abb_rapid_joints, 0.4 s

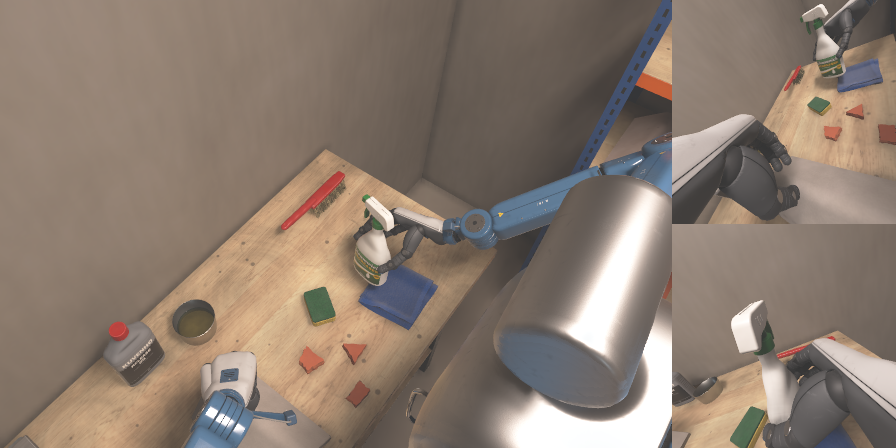R joints -24 74 -25 121 -49 -18 172, 526 -326 162, 34 75 -57, 91 -41 0, 92, tips 21 16 177, 28 130 180, 4 129 178, -18 127 173, -40 129 154. L joints 58 62 -90 132 36 -48 39, 513 153 194, 0 0 -100, -71 70 0, 37, tips 21 -38 177, 30 -96 179, 6 -95 178, -18 -96 172, -39 -99 155. Torso joints 673. Camera 123 358 1401, 35 -46 -82, -79 -62 1
T_ROB_R: MoveAbsJ [-23.6,73.6,-25.3,120.9,-48.8,-18.2,172.0], vmax, fine, tool0;
T_ROB_R: g_MoveTo 91.5;
T_ROB_R: Set_thumb [21.1,16.5,176.7];
T_ROB_R: Set_index [28.4,129.7,180.3];
T_ROB_R: Set_middle [4.5,128.8,178.3];
T_ROB_R: Set_ring [-17.8,126.9,172.7];
T_ROB_R: Set_little [-39.6,128.6,154.5];
T_ROB_L: MoveAbsJ [57.8,62.0,-90.1,132.2,36.0,-48.4,39.3], vmax, fine, tool0;
T_ROB_L: g_MoveTo 36.6;
T_ROB_L: Set_thumb [21.4,-37.5,176.5];
T_ROB_L: Set_index [29.6,-95.7,178.5];
T_ROB_L: Set_middle [5.9,-95.2,177.9];
T_ROB_L: Set_ring [-17.6,-95.7,172.4];
T_ROB_L: Set_little [-39.2,-98.6,155.1];
Set_torso [673.4];

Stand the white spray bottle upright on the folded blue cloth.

T_ROB_R: MoveAbsJ [-39.4,67.5,-5.5,119.2,-56.8,-4.5,173.6], vmax, fine, tool0;
T_ROB_R: g_MoveTo 76.9;
T_ROB_R: Set_thumb [22.2,39.4,174.6];
T_ROB_R: Set_index [28.5,125.6,180.8];
T_ROB_R: Set_middle [6.2,108.2,175.9];
T_ROB_R: Set_ring [-17.8,127.6,172.8];
T_ROB_R: Set_little [-39.5,128.6,154.6];
T_ROB_L: MoveAbsJ [57.7,62.1,-90.1,132.3,35.9,-48.4,39.3], vmax, fine, tool0;
T_ROB_L: g_MoveTo 37.0;
T_ROB_L: Set_thumb [21.3,-36.9,176.7];
T_ROB_L: Set_middle [5.8,-95.4,177.9];
T_ROB_L: Set_little [-39.2,-98.6,155.0];
